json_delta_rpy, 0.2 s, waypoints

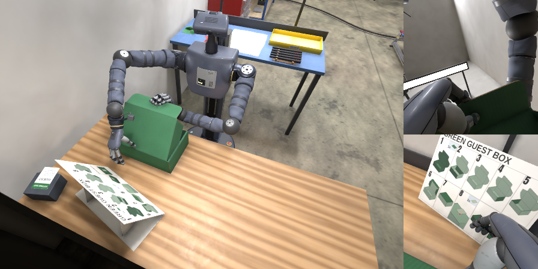R 703 -192 138, -5 35 -94, 100 -2 -6, 90, tips 15 -5 125, 21 100 126, 4 99 125, -13 100 121, -28 98 106. L 464 -164 288, 84 -44 33, 37 1 -93, 0, tips 16 -38 123, 22 -52 125, 4 -49 123, -13 -47 121, -27 -48 109. Base. Camera 1107 331 962, -61 -21 -76, -36 93 2

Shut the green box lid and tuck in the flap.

{"right": {"position": {"x": -1.8, "y": -0.1, "z": -7.8}, "rotation": {"roll": -0.3, "pitch": -0.3, "yaw": 0.2}, "grip": 0.99, "thumb": {"thumb_x": -3.2, "thumb_y": -7.0, "thumb_z": -2.9}, "middle": {"middle_x": 0.0, "middle_y": 0.2, "middle_z": 0.0}, "ring": {"ring_x": 0.0, "ring_y": 0.2, "ring_z": 0.0}, "little": {"little_x": -0.1, "little_y": 0.9, "little_z": -0.5}}, "left": {"position": {"x": 2.1, "y": 0.0, "z": -6.0}, "rotation": {"roll": -0.7, "pitch": -0.2, "yaw": 0.0}, "thumb": {"thumb_x": -1.9, "thumb_y": -25.9, "thumb_z": -12.0}, "index": {"index_x": -1.8, "index_y": 13.3, "index_z": -5.9}, "middle": {"middle_x": 0.5, "middle_y": 6.2, "middle_z": -3.5}, "ring": {"ring_x": 0.5, "ring_y": 1.9, "ring_z": -0.9}, "little": {"little_x": 1.3, "little_y": 2.3, "little_z": -0.8}}}
